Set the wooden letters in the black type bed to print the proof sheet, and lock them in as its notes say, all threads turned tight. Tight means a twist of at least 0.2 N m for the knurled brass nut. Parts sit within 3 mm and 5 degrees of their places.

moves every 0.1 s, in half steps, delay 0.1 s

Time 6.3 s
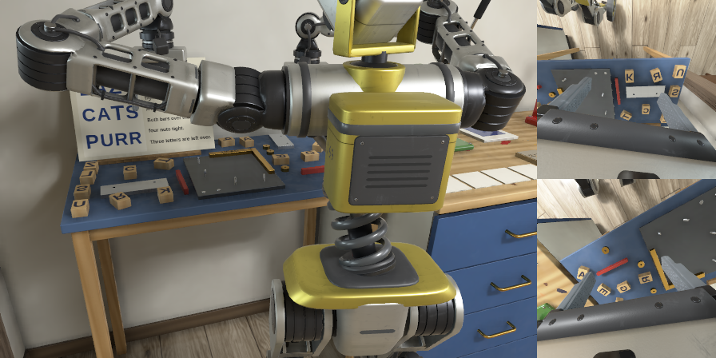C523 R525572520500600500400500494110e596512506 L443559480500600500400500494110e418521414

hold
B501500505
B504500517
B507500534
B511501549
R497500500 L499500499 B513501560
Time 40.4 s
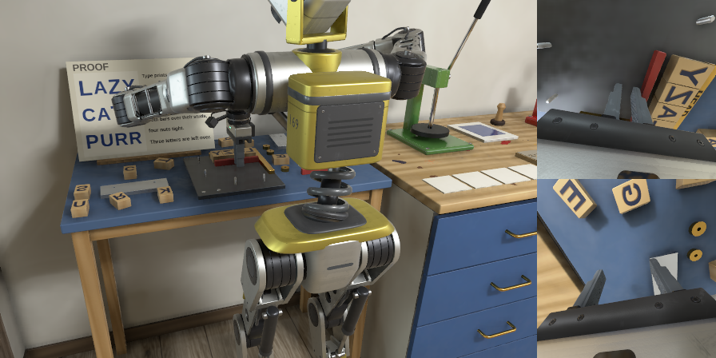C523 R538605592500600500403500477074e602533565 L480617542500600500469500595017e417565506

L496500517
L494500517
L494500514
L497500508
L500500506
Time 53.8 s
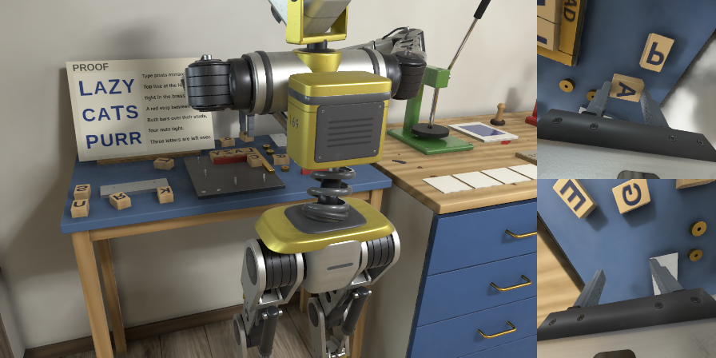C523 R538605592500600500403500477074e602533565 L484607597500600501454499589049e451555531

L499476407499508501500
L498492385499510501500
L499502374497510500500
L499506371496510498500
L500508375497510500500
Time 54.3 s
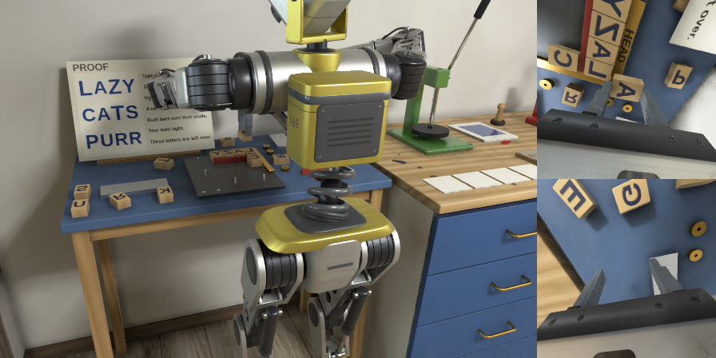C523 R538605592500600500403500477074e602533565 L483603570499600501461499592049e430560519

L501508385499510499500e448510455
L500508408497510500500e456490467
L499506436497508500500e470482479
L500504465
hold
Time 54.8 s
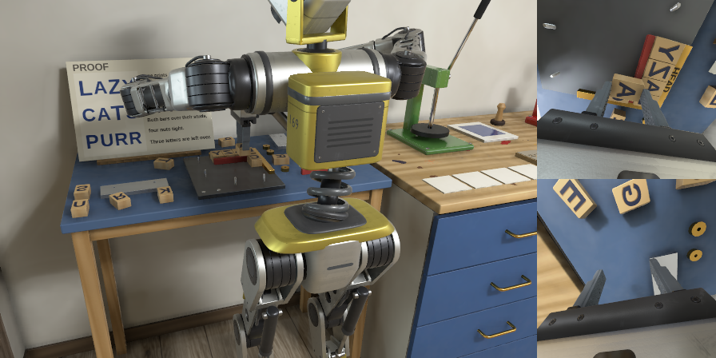C523 R538605592500600500403500477074e602532565 L483605546500600500469500595049e420560512

hold
L500500500
hold
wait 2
L501504501
L501512501
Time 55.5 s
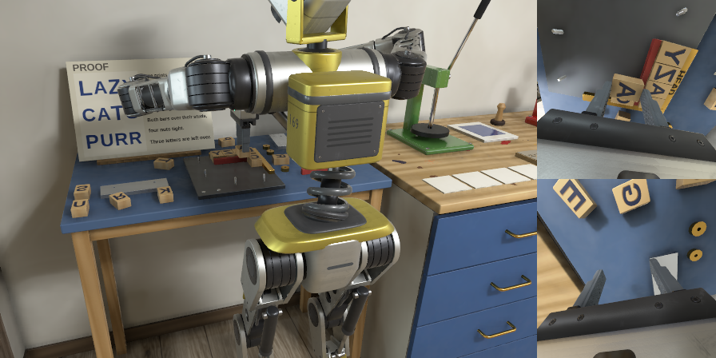C523 R538605592500600500403500477074e602533565 L483605545500600500469500595049e420560512

L500524500
L499536499
L500536500
L503526503
L503514503
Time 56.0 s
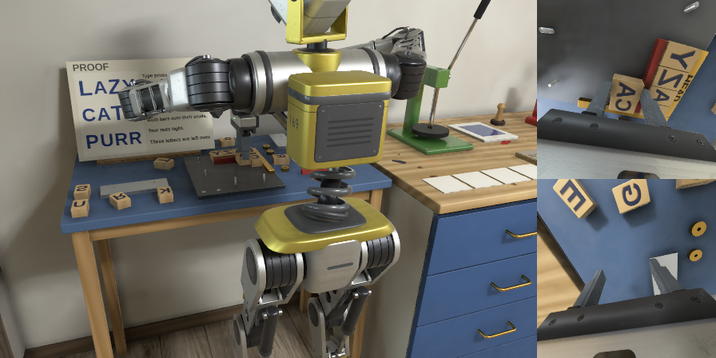C523 R537605592500600500403500477074e602533565 L483612545500600500469500595049e421564511

L503506503
hold
hold
L501500501500500500510
L501500501500500500504
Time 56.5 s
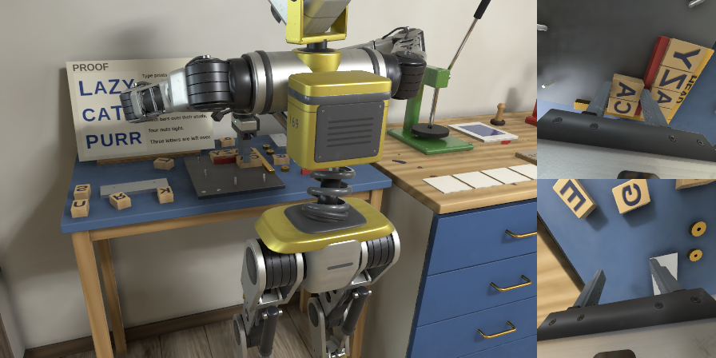C523 R537605592500600500403500477074e602533565 L484613545500600500469500595051e421564511

L500500500
L497498500
L499488499
L496478498500502500500
L479468500500508500500
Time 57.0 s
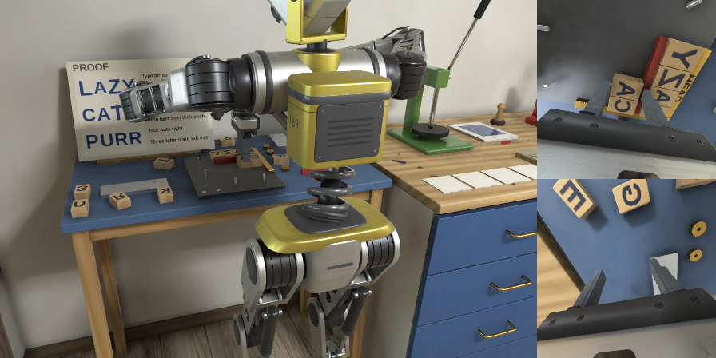C523 R538605592500600500403500477074e602533565 L483611545500600500470500595053e421563511

L455466501500514500500
L423478502500522500500
L397494502500528500500
L379504504500532500500
L374508504500532500500
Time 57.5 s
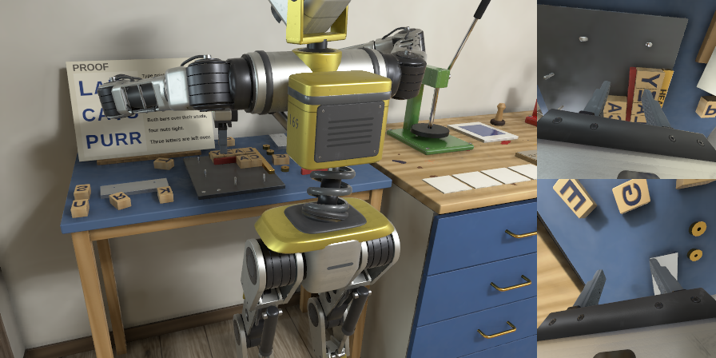C523 R537605592500600500403500477074e602533565 L461606546500600500490500600053e409557497

L372508503500532500500
L374508501500530500500
L381508503500530500500
L395508504500530500500
L425506504501524501500
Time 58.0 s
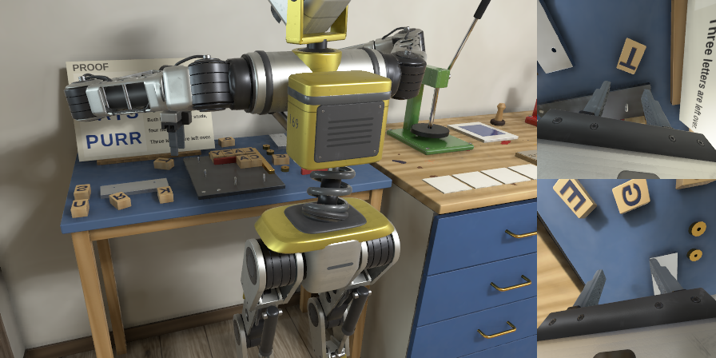C523 R537605592500600500403500477074e602533565 L429609547501600500518500598053e401554481

L453504502500516503500
L479500500
L493500501500502500500
L500500500
hold
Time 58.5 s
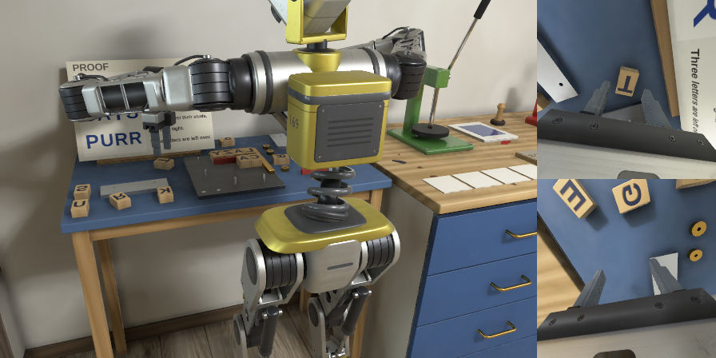C523 R538605592500600500403500477074e602533565 L423609547500600500525500597053e400554479

hold
L500500500
L500500500500500500497
hold
L500504500
L500510500
L500522500500502500500e501500504
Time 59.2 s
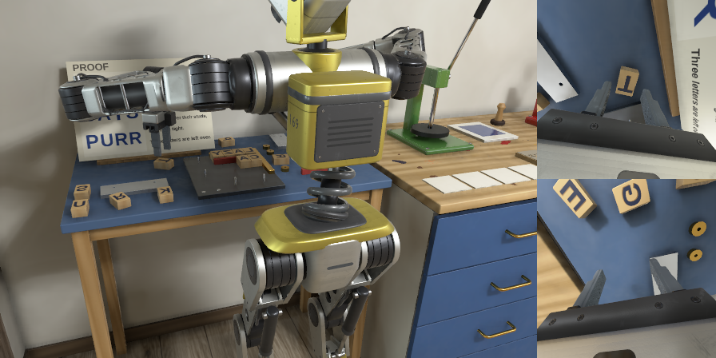C523 R538605592500600500403500477074e602533565 L423610547500600500525500597050e400554479

L500532500
L500532500
L500526500
L501516501
hold
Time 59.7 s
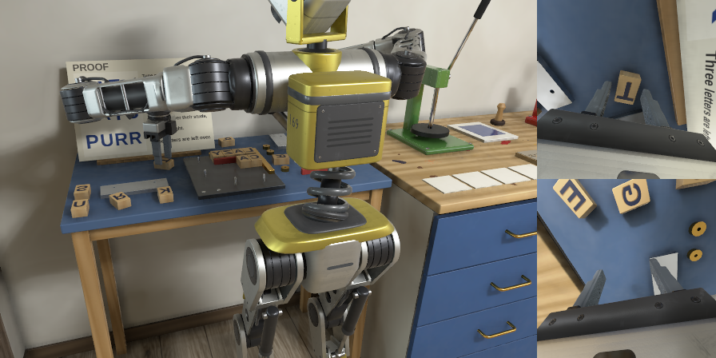C523 R537605592500600500403500477074e602533564 L423617547500600500526500596050e401555479

hold
hold
L499500499500500500477
hold
L500500500
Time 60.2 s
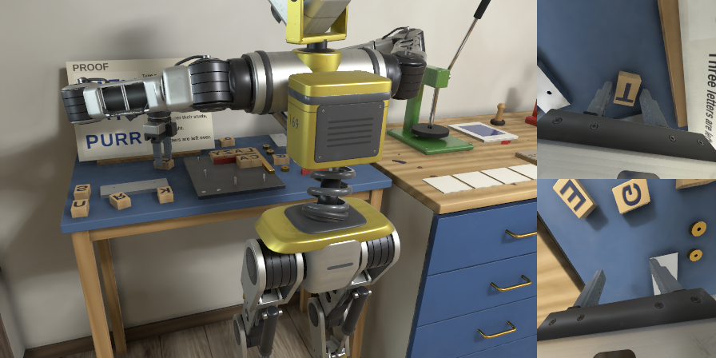C523 R538605592500600500403500477074e602533565 L423617547500600500526500596033e401555479

hold
L500494500
L500482500500500500490
L504464499500494500500
L510444499500482500500
L527442497500460500500
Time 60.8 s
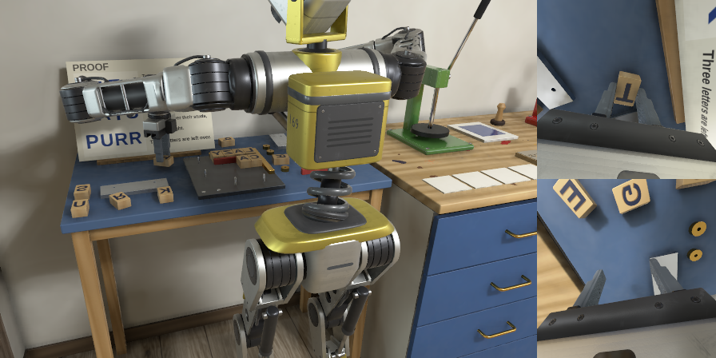C523 R537605592500600500403500477074e602533565 L424612547500600500523500597033e400553479

L547456495500430500500
L568476492499410501500
L584492491500400500500e511504533
L591502490499396499500
L591504490499396499500
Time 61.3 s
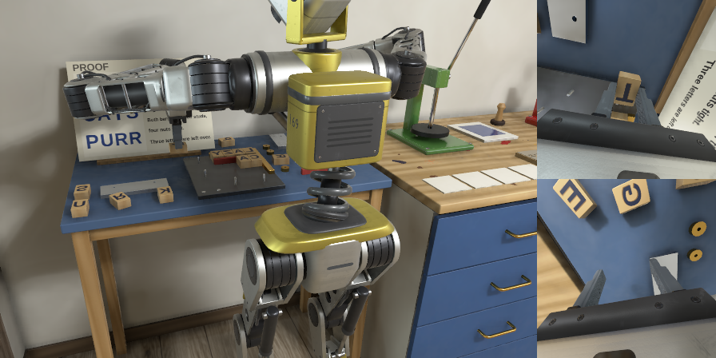C523 R538605592500600500403500477074e602533565 L440604545499600500452499588033e402554485

L591504490499396499500
L593506489501394499500
L587506488500394500500
L581506491500396500500e532518550
L565504492500412500500
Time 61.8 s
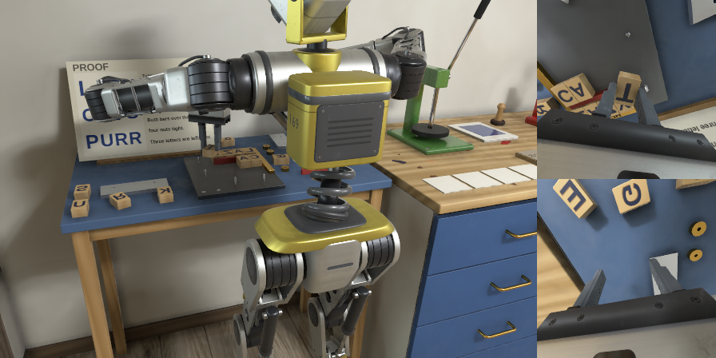C523 R538605592500600500403500477074e602533565 L464605542500600500401500511033e410560498

L544502495501434499500
L524502497500460497500
hold
L503500500500496500500
hold
